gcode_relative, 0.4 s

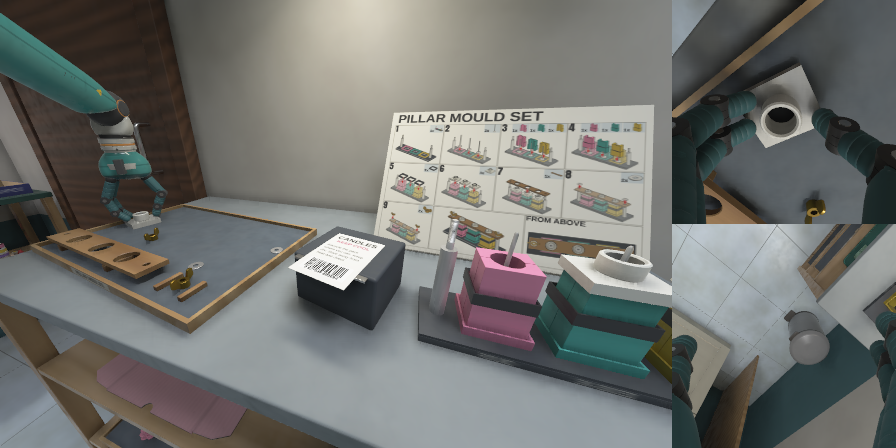R 331 -335 317, 0 0 -100, 42 91 0, 126, tips 0 -75 146, 12 74 147, -12 74 147. L 272 779 37, 0 1 -100, 92 -39 0, 41, tips 0 29 146, 12 -28 147, -12 -29 147. Base. Head 40 22. Camera 179 60 221, 71 60 -37, 64 -76 0

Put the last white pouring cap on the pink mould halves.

T2 G91 G1 X-0.4 Y-0.4 Z-2.0 A0.0 B0.0 C0.0 S18.0
T2 M100 (thumb) 0.0 -12.7 0.0
T2 M100 (index) 0.0 12.8 0.0
T2 M100 (middle) 0.0 11.8 0.1
